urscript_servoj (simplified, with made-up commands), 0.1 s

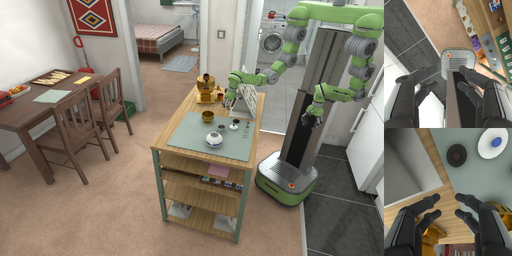R joints 13 3 37 68 112 140 97, 501 -354 967, -8 -22 -97, 97 20 -12, 28, tips 19 -22 147, 18 22 146, -18 22 147, -18 -22 147. L joints -22 -31 2 138 125 141 -123, 238 133 935, 0 0 -100, 0 -100 0, 40, tips 18 28 146, 18 -28 146, -18 -28 146, -18 28 146. Torso joints 841. Base. Camera 1596 585 1794, -51 -63 -58, -77 63 -2
right: servoj([0.2219, 0.0562, 0.6456, 1.1813, 1.9537, 2.4419, 1.6898])
right: rq_move(199)
right: set_thumb([0.019, -0.022, 0.147])
right: set_index([0.018, 0.022, 0.146])
right: set_middle([-0.018, 0.022, 0.147])
right: set_ring([-0.018, -0.022, 0.147])
left: servoj([-0.3784, -0.5325, 0.0304, 2.4171, 2.1863, 2.4639, -2.1488])
left: rq_move(174)
left: set_thumb([0.018, 0.028, 0.146])
left: set_index([0.018, -0.028, 0.146])
left: set_middle([-0.018, -0.028, 0.146])
left: set_ring([-0.018, 0.028, 0.146])
set_torso([0.841])
set_base([0.000, 0.000, 0.0000])

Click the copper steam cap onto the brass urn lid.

right: servoj([0.0871, 0.0002, 0.5912, 1.2752, 1.9126, 2.4509, 1.9685])
right: rq_move(198)
left: servoj([-0.3789, -0.5326, 0.0304, 2.4173, 2.1869, 2.4637, -2.1477])
left: set_index([0.018, -0.027, 0.146])
left: set_middle([-0.018, -0.027, 0.146])
left: set_ring([-0.018, 0.027, 0.146])
set_base([0.000, 0.000, -0.0002])
